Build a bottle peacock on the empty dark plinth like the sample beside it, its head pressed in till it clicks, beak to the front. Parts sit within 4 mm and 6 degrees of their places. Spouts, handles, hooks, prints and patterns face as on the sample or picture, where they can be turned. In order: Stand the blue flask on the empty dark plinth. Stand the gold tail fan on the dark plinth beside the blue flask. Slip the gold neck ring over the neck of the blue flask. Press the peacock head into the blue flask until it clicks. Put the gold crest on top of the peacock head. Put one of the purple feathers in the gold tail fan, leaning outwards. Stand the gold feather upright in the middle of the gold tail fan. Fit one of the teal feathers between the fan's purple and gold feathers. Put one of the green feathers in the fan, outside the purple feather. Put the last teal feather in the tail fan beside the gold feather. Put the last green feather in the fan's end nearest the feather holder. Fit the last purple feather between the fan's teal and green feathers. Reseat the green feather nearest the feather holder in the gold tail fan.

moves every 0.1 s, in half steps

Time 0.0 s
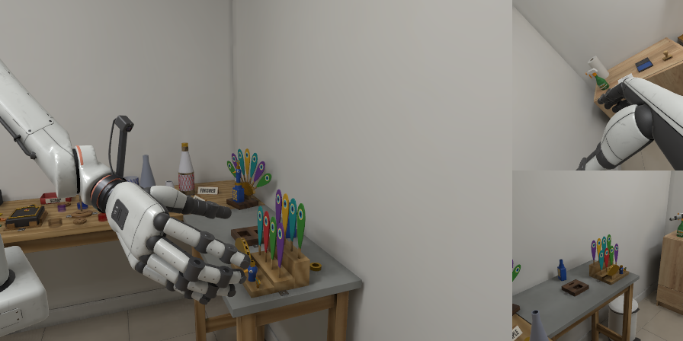C513 R490559383590536524521512403136t521485675i530648677m506649678r482650673l460647646e346470418

hold
B502502500
B508507500
B516514500
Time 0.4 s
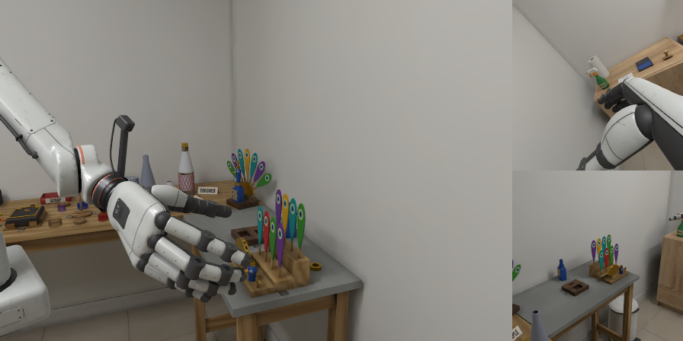C513 R490559385590536524521513403136t521485675i530648677m506649678r482650673l460647646e346470420

B524521500
B532527500
B537531500
R501500503 B543536500
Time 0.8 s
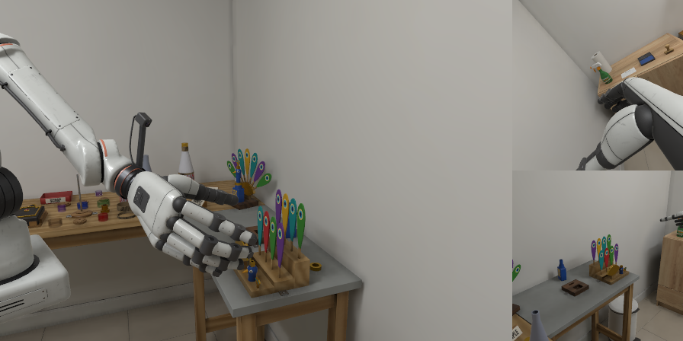C513 R492559404590536524521513403136t521485675i530648677m506649678r482650673l460647646e348470437

B547540500
B549542499
B550542499
B551543500
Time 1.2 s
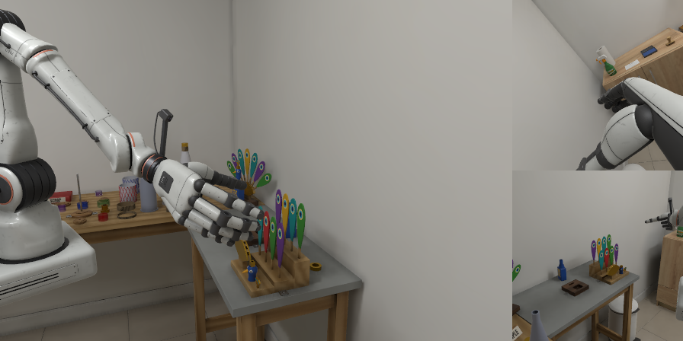C513 R495559429590536524521512403136t521485675i530648677m506649678r482650673l460647646e352470465

B550543500
B546540500
B543536500
B538532500
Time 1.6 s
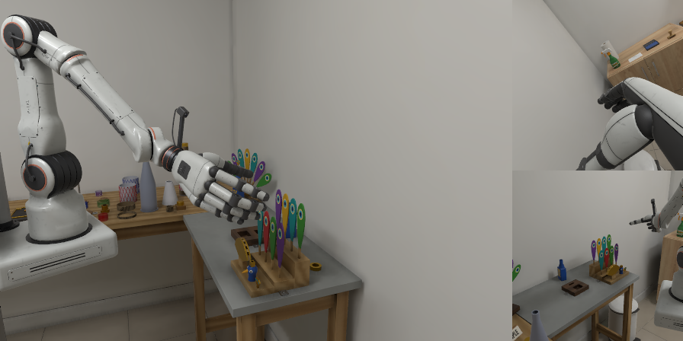C513 R499559459590536524520512403136t521484675i530648677m506649678r482650673l460647646e355470492

B533528500
B526522500
B518516500
B510509500
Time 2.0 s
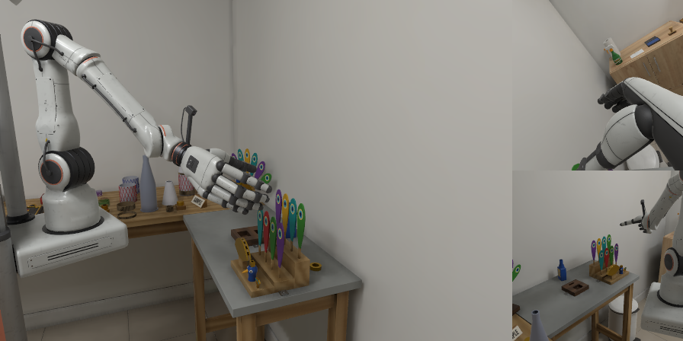C513 R501559472590536523520512403136t521484675i530648677m506649678r482650673l460647646e357470508

hold
hold
hold
hold
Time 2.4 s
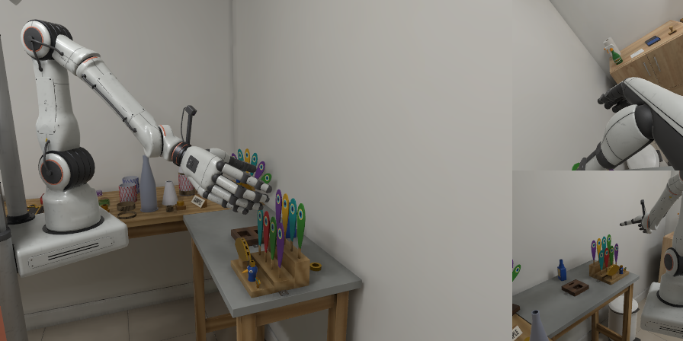C513 R500559473590536524521512403136t521484675i530648677m506649678r482650673l460647646e357470509

hold
hold
Ri501500500r500493501l500499500
Ri502500500m501500500r500461498l502479508
Ri503500500m503500500r502417467l507436502
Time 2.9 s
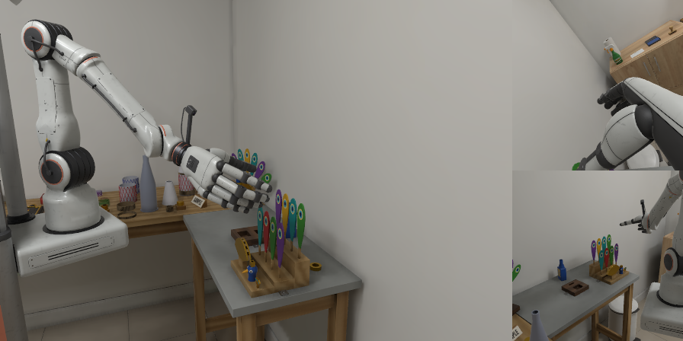C513 R500559473590536524521512403136t521485675i531648677m506649678r482636674l461641648e357470509

Rr503419431l510413468
Rm502500500r503454427l507435435
Rr501490461l503475441
Ri501500500r501500491l500500469
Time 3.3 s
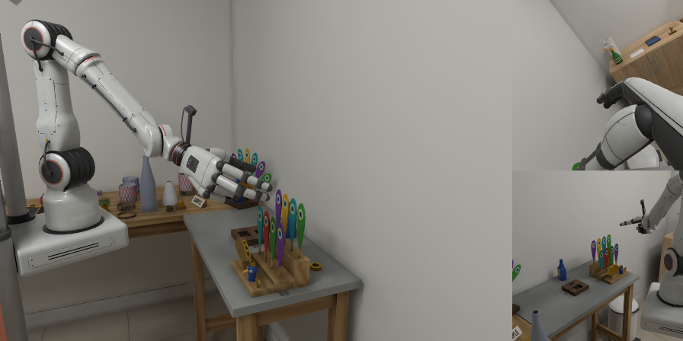C513 R500559473590536524521512403136t521484675i533648677m509649678r485556599l469554590e357470509

Rr500500497l501500494
R500500504t500504501i500493501m500496500r500501495l501501497
R503498515499500502500t500510501i500487501m500490500r500501495
R509498530497500505500t500511501i500486500m500488500l500501498
